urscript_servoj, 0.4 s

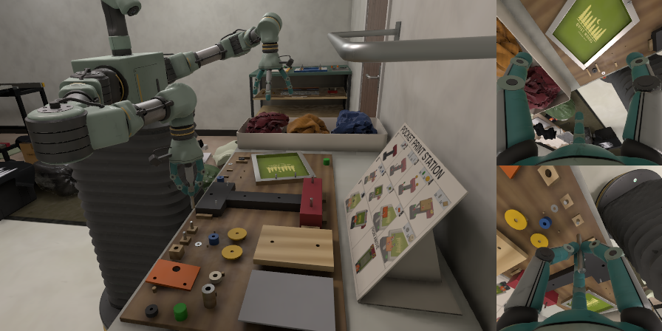R joints 84 66 -87 140 -129 110 100, 327 -279 139, 0 0 -100, -48 88 0, 4, tips 0 -9 146, 9 6 147, -10 5 147. L joints 107 46 -88 102 -120 127 -77, 479 243 300, 0 0 -100, 0 -100 0, 142, tips 0 82 147, 71 -41 147, -71 -41 147. Torso joints 331. Base. Camera 656 -984 521, -21 90 -39, 98 20 -6
servoj([1.4676, 1.1433, -1.5234, 2.4377, -2.2575, 1.9167, 1.7410]) # right
rq_move(248) # right
set_thumb([0.000, -0.009, 0.146]) # right
set_index([0.009, 0.006, 0.147]) # right
set_middle([-0.010, 0.005, 0.147]) # right
servoj([1.8647, 0.7971, -1.5335, 1.7725, -2.1002, 2.2093, -1.3483]) # left
rq_move(0) # left
set_thumb([0.000, 0.082, 0.147]) # left
set_index([0.071, -0.041, 0.147]) # left
set_middle([-0.071, -0.041, 0.147]) # left
set_torso([0.331])
set_base([0.000, 0.000, 0.0000])

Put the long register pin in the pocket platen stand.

servoj([1.4098, 0.7163, -1.5198, 2.4416, -2.3521, 1.9902, 2.0303]) # right
rq_move(255) # right
set_thumb([0.000, 0.004, 0.140]) # right
set_index([-0.007, -0.004, 0.136]) # right
set_middle([0.007, -0.003, 0.136]) # right
servoj([1.8656, 0.7985, -1.5322, 1.7755, -2.0994, 2.2099, -1.3469]) # left
set_base([0.000, 0.000, 0.0002])
